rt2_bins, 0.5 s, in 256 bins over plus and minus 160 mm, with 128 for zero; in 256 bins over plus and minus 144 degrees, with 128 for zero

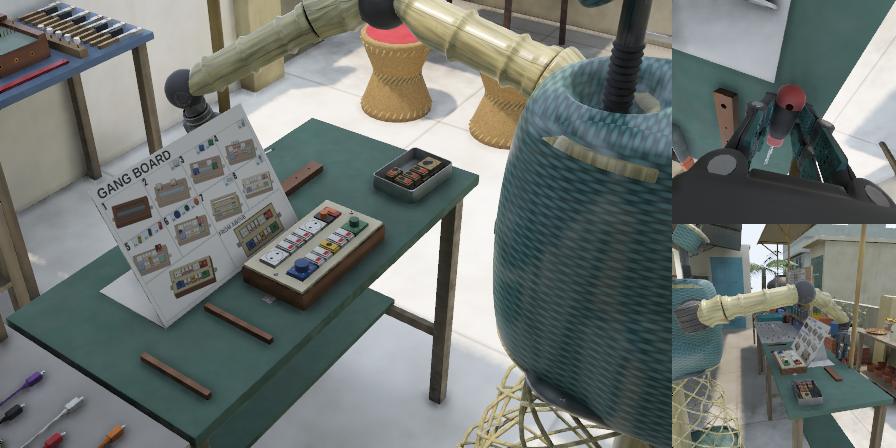R 923 -192 865, -21 -23 -95, 97 -18 -17, 31. Base. Camera -110 1146 1905, 39 -71 -59, -88 -47 -2

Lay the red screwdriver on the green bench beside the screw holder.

0 129 126 102 128 128 128 206 128 128 128
